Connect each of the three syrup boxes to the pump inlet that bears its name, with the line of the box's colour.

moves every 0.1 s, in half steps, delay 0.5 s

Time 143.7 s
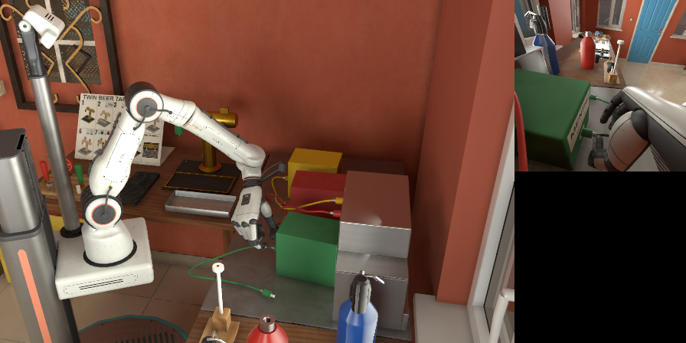C528 R504751593540589480453501412016t524540654i524593656m509562604r486556591l469556581e414632609

R469508404495504503500
R485516404493506505500
R502520413
R517520434496504501500
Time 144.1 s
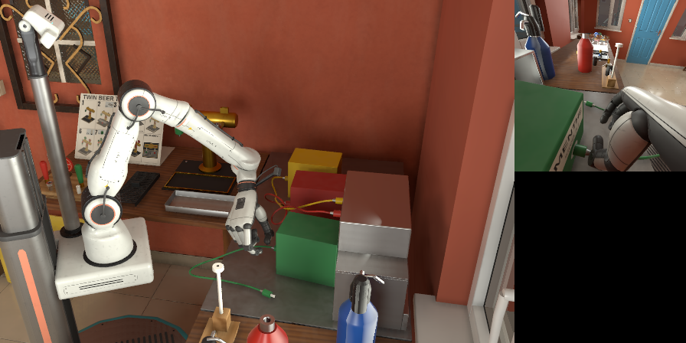C528 R499750583539589479453500412016t524540654i524593656m509562605r486557593l469556584e410629606

R522518455
R516510478
R505502493498502500500
hold
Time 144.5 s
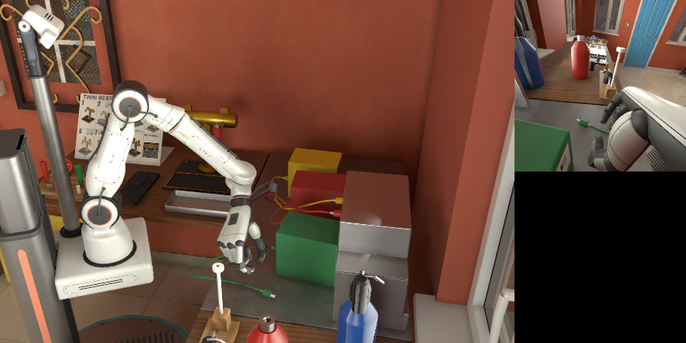C528 R494753563536590476451496413016t524540654i524593656m509562605r486557594l470555584e407628599

hold
R506514491
R513532480500502500500
R514544476500504500500
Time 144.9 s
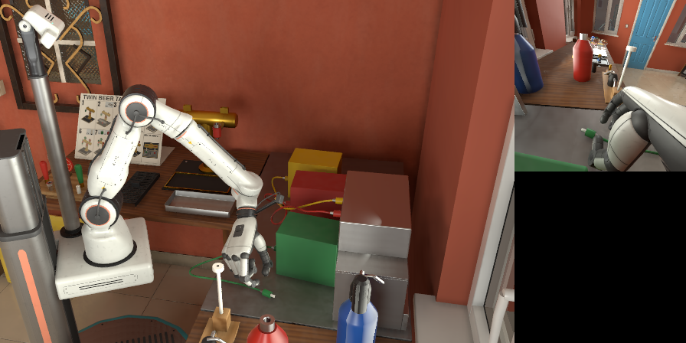C528 R497756554535590474450495414016t524540654i524593656m509562605r486557594l470555584e413630597

R511546480
R506538489
R501526496
hold
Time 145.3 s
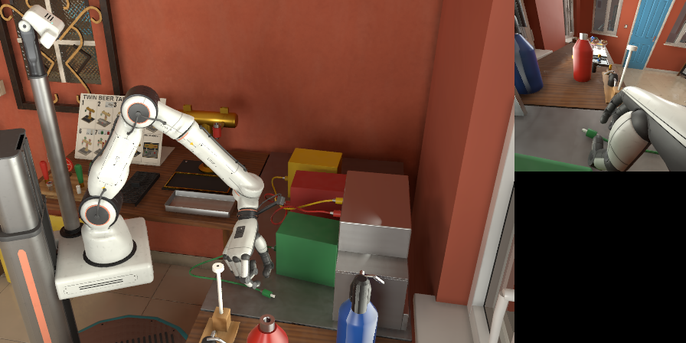C528 R498757554535590474449495414016t524540654i524593656m509562605r486557594l470555584e414631597

R496504499t500499501
hold
Rt499501501i500498500
Rt499504501i500496500
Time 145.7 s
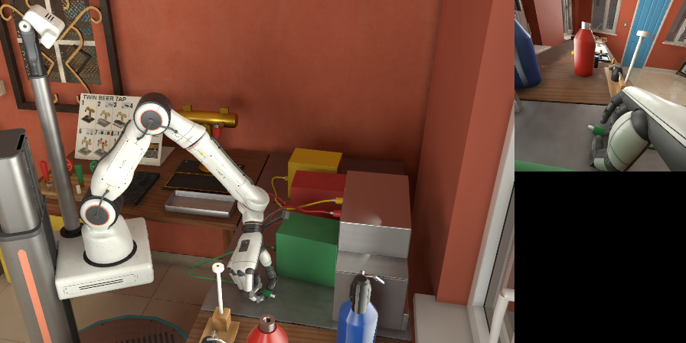C528 R500767550535590473448495415016t524540654i524593656m509562605r486557594l470555584e423636596

Ri500496500
R498504498498502502500i500495501
Rt499502501i500495501
Ri501495500
Rt499502501i501494500
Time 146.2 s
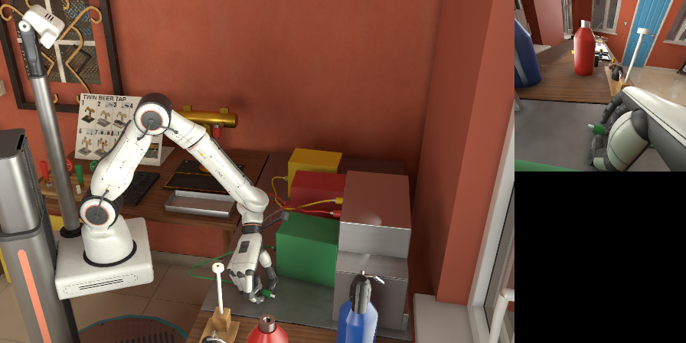C528 R500768550535590474448496415015t525541654i524592656m509562605r486557594l470555584e423636596

Rt499503501i501494500
Rt499498500i500499499
Rt500510496i502490494m500500498r500500498l500500498
Rt502522489i504479486m500500495r500500496l500500496
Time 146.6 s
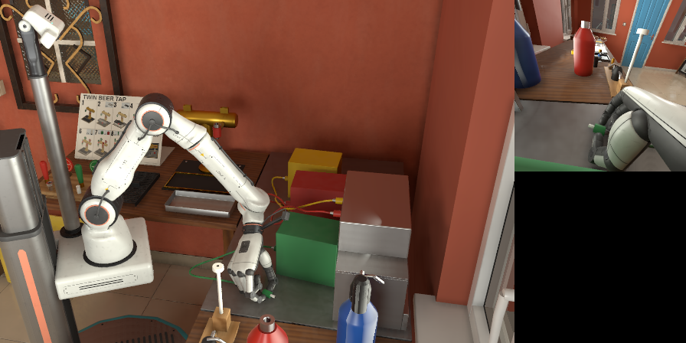C528 R500768550535590473447495415009t525544654i525588657m509562605r486557594l470555584e424636596

Rt503531484i506472481r500500496l501501496
R496502499500500500500t503529485i505473482m500500495r500500496l501501496
Rt504530485i504472482m500500496r500500496l501501496
Rm500500496r500500496
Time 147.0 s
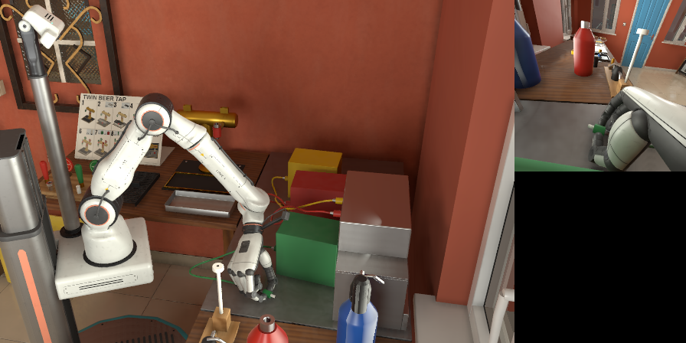C528 R500768550535590473447495415006t525545654i526583657m509562605r486557594l470555584e424636596

Rm500500496r500501496l500501497
Rm500500496r500501496l500501497
R498498500m500500496r499501496l500501497
R498482500m500500496r499501496l500501497
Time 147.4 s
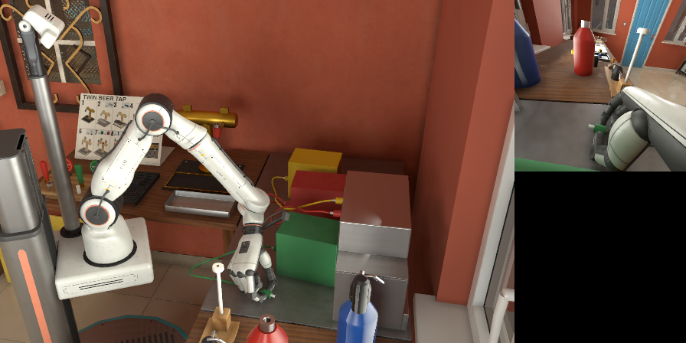C528 R500768550535590473447495415002t525548652i526581655m509562599r486557589l470556579e424636596

R500460498t504528486i506473483m500501497
R507432497502496498500t503524489i505476486m500501496r500501497l500501497
R517418495506494499500t503520491i504480489m500501496r500501497l500501497
R532410491511492498500t502516493i503484491m500501497r500502497
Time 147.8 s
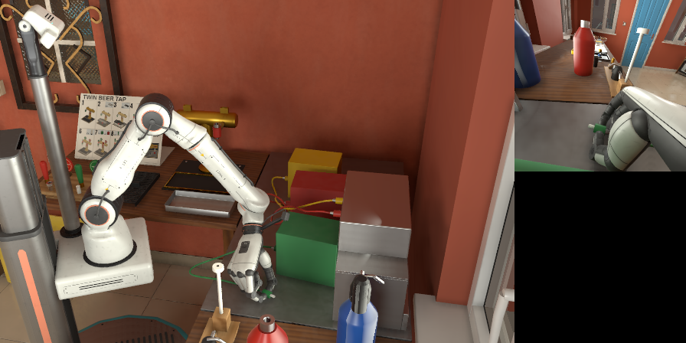C528 R500768550535590473447495415002t525548653i526581656m509562594r486558584l470558575e424636596

R544410491512490498500t502515494i503485492m500502499r499502499l500501499
R551412496511488496500r499503500l500501500
R556416503511488496500m500500501l500500501
R561420512511486496500t503518492i503482490
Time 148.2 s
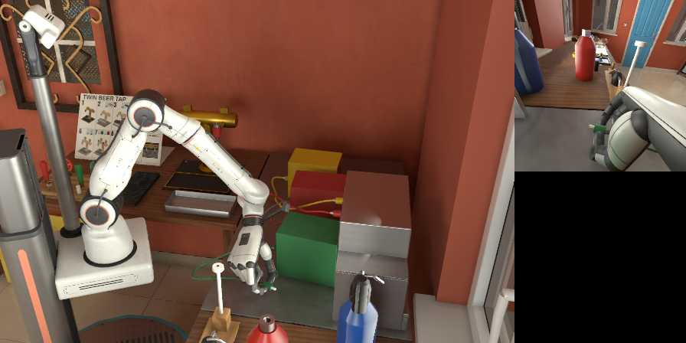C528 R502758549536590475449496414003t525548653i526582656m509563589r486558580l469559572e418633595

R564426520511486494500t503522490i503479488m500499501l501499501
R568436531511484494500t504525488i503476486m500500501
R571446540513484494500t505527486i502474483l501500501
R568458545513484496500t506530483i505472481
